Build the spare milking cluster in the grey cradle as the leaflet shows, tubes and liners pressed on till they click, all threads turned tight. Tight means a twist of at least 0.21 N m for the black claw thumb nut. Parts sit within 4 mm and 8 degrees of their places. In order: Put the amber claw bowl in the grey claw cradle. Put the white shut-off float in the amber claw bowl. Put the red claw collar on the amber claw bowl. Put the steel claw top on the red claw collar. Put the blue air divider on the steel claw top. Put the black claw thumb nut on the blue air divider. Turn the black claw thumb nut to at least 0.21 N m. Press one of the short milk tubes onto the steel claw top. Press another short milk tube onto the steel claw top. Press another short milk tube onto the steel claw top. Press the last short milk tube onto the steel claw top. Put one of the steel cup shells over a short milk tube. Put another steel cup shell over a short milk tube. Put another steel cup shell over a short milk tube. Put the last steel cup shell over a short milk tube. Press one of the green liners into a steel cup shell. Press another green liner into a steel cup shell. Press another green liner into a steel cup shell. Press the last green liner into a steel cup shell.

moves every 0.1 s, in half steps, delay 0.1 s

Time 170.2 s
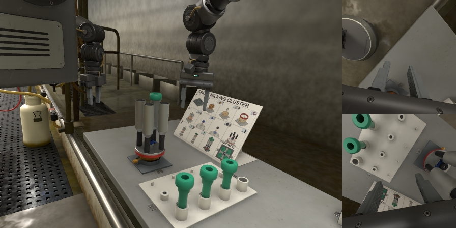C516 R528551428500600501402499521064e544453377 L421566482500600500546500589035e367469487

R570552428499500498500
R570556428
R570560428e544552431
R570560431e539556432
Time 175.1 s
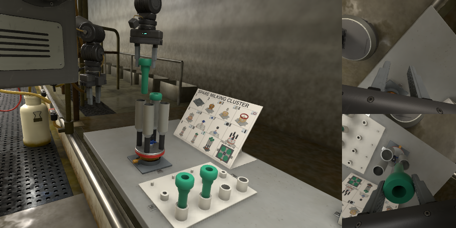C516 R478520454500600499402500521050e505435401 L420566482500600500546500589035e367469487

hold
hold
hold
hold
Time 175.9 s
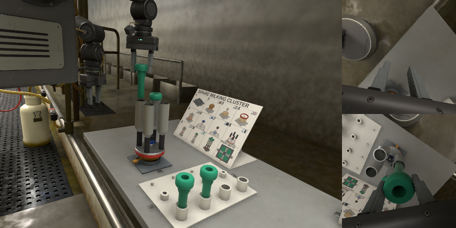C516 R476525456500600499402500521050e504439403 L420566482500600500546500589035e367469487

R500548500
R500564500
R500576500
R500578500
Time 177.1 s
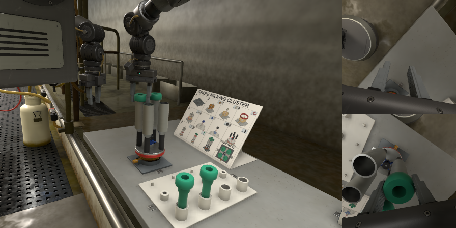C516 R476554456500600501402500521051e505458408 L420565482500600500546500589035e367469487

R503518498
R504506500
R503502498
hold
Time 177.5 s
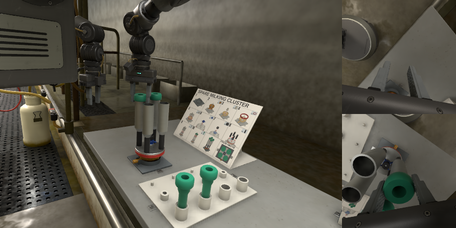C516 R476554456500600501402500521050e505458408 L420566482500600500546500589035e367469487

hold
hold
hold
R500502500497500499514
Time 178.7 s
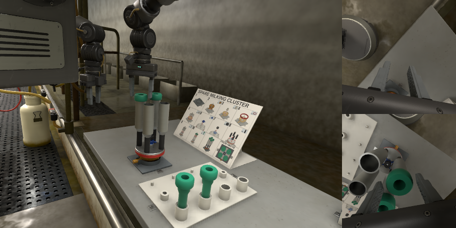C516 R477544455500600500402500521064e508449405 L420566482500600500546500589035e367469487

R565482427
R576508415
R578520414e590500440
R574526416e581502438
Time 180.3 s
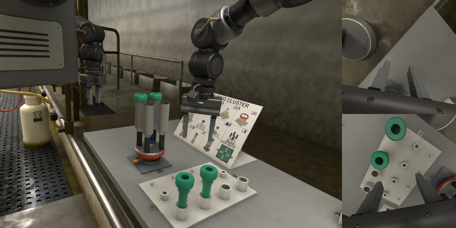C516 R528566396500600500402500521064e558464355 L420566482500600500546500589035e367469487

R537578457e516568454 Le498498501
R518574476
R506568491
R500560500500500500500
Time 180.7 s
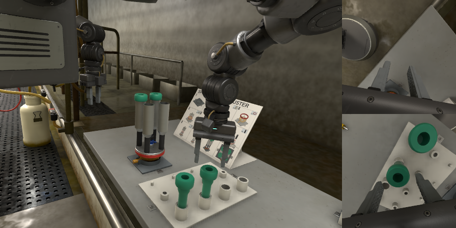C516 R537581387500600500402500521064e562476345 L421566482500600500546500589035e367469487

R500554500
R500534500
hold
hold
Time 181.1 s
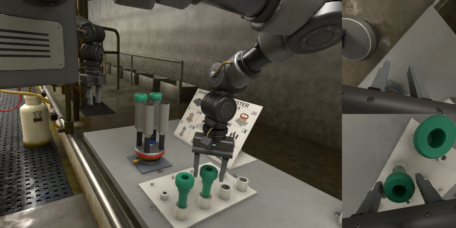C516 R537592387500600499402500521064e561483346 L421566482500600500546500589035e367469487

hold
hold
hold
R500500500500500500477
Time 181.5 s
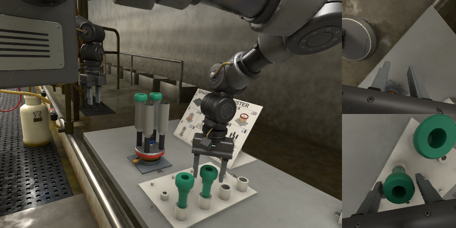C516 R537592387500600500402500521064e561483346 L421566482500600500546500589035e367469487

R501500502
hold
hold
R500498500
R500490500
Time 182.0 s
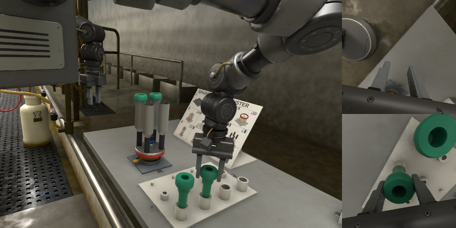C516 R537592387500600500402500521051e561483347 L421566482500600500546500589035e367469487

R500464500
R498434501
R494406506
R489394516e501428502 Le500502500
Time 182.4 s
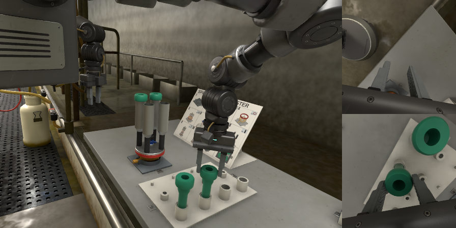C516 R537585388500600500402500521051e562480345 L421566482500600500546500589035e367469487

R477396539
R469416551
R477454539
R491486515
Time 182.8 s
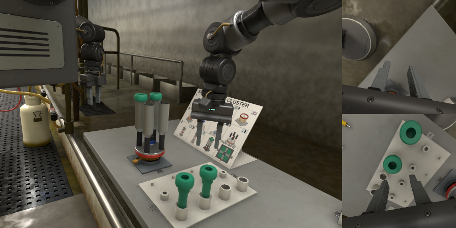C516 R532564395500600500402500521041e560466350 L421566482500600500546500589035e367469487

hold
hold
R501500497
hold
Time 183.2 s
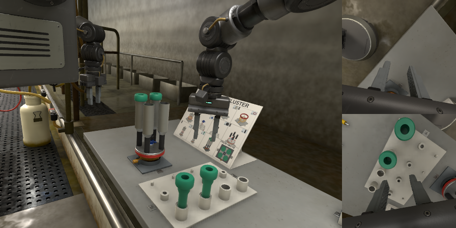C516 R532564396500600500402500521041e560466351 L421566482500600500546500589035e367469487

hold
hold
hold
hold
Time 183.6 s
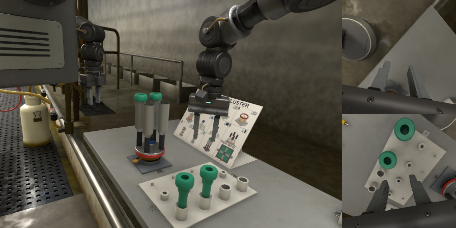C516 R532564396500600500402500521041e560466351 L420566482500600500546500589035e367469487

R505516490500500500523
R511534481
R518556469
R522564464
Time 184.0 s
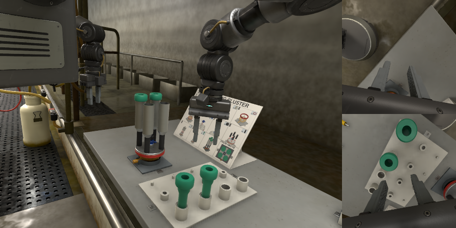C516 R533567394500600500402500521054e561468349 L420566482500600500546500589035e367469487

R522560467
R516546473502498499500
R507526486
R501510494
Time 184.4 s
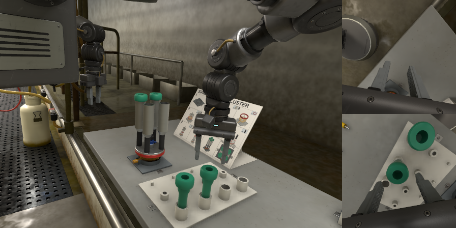C516 R537579387500600500402500520064e562476344 L421566482500600500546500589035e367469487

hold
hold
hold
R500526500
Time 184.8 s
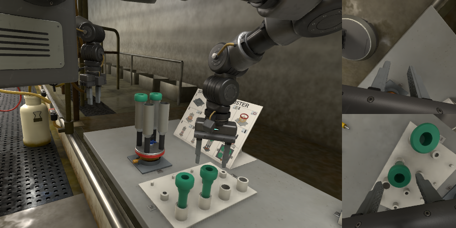C516 R537580387500600500402500520064e562476343 L420566482500600500546500589035e367469487

R500552500
R499562498
R499552503501500502500e495528510
R500530500
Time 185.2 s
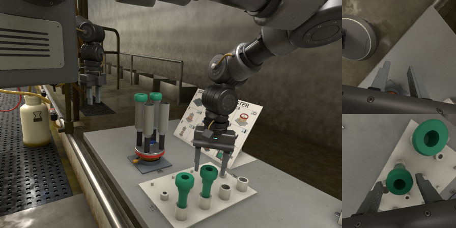C516 R537589387500600500402500520064e561483346 L421566482500600500546500589035e367469487

R499512498
hold
hold
hold
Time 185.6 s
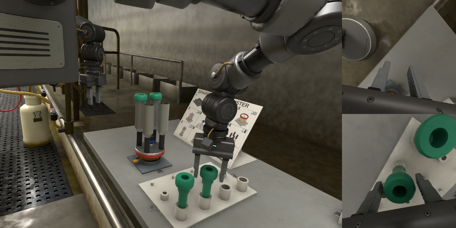C516 R537591387500600500402500520064e561483346 L421566482500600500546500589035e367469487

R501500502500500500477
R499500503
hold
R498498501
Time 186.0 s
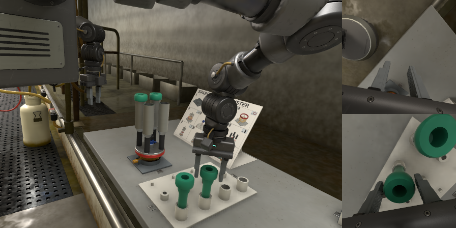C516 R537591387500600500402500520053e561483346 L421566482500600500546500589035e367469487

R500496500
R500490500
R500464500
R498436501
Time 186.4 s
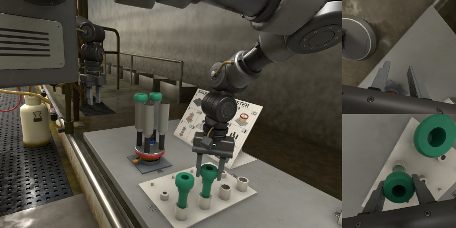C516 R537590387500600500402500520050e561483346 L421566482500600500546500589035e367469487

R495408508
R491394515
R477394539
R464406559e481436555
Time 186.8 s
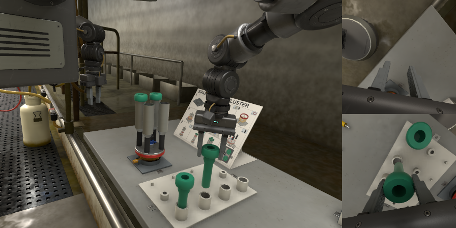C516 R536572390500600501402499520050e562473344 L421566482500600500546500589035e367469487

R455418577e471440576
R451426586
R449428588
R448428586
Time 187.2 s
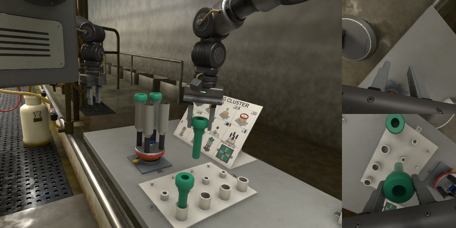C516 R527556405500600500402500520050e558462356 L421566482500600500546500589035e367469487

R449428583
R449428583e441440571
R451428586e433430570
R450430585e430436565
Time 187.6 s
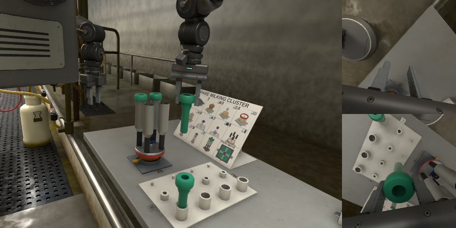C516 R517542421500600500402500520050e548452371 L421566482500600500546500589035e367469487

R450428585
R450428585
R450430585e414448555
R451438582e409452554
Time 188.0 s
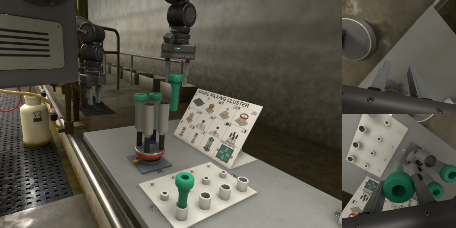C516 R507528439499600500402499520050e534441383 L421566482500600500546500589035e367469487

R461470568
R470502550
R487516525
R498510508
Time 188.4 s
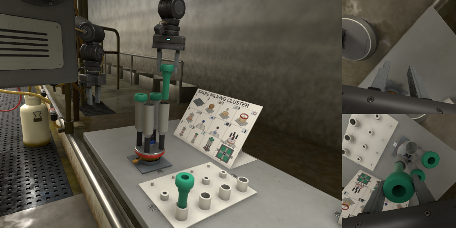C516 R500523451500600500402500520050e520436393 L420566482500600500546500589035e367469487

hold
hold
hold
hold
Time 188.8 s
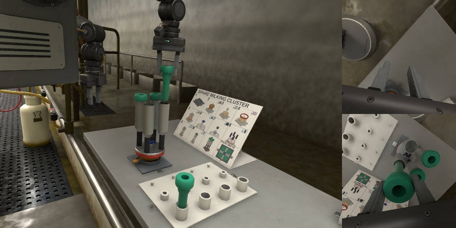C516 R500524451499600500402499520050e519437394 L421566482500600500546500589035e367469487

hold
R501500502
hold
R500498500
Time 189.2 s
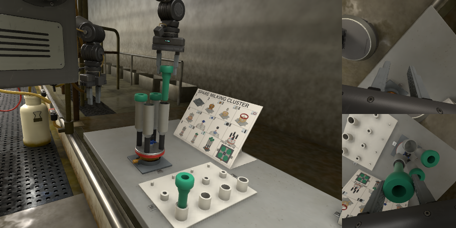C516 R500524452500600500402499520050e519437394 L421566482500600500546500589035e367469487

hold
hold
hold
R499506498
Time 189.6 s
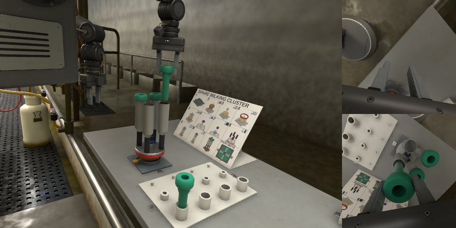C516 R500524452500600500402499520050e519437394 L420566482500600500546500589035e367469487

R499514498
R499526498
R500534500
R498550501
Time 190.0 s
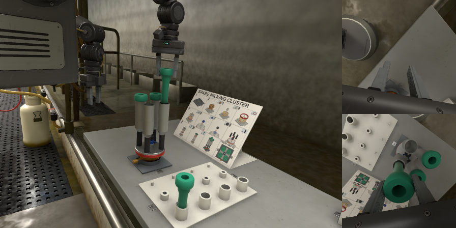C516 R500528451500600500402499520050e519440395 L421566482500600500546500589035e367469487

R500564500
R500578500
R500580500502500499500
R500576500
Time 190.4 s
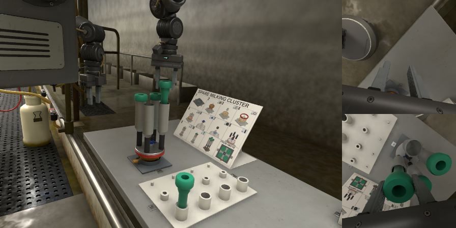C516 R500540452500600500402500520050e520447397 L421566482500600500546500589035e367469487

R499566498
R499554498
R499542498
R500534500
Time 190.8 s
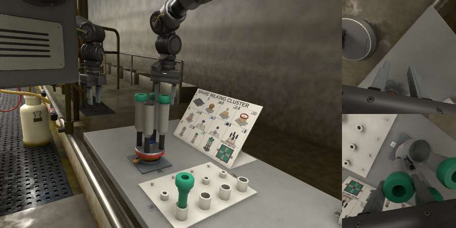C516 R500554452500600501402500520050e521457400 L421566482500600500546500589035e367469487

R500532500
R499534498501500502500
R500532500
R500518500
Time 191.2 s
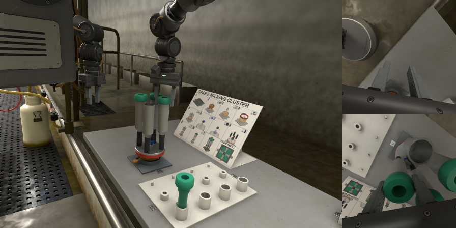C516 R499554452501600503402500521050e521458400 L420565481500600500546500589035e367469487

R502506499
R499502498
hold
hold
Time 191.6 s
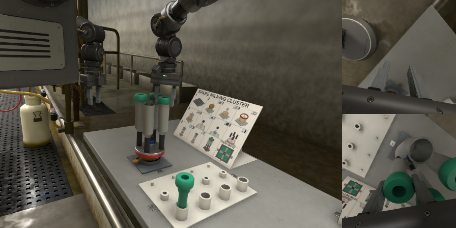C516 R500554452500600502402499521050e522458399 L421566482500600500546500589035e367469487

hold
R501502497498500501500
R501502497498500501514
hold
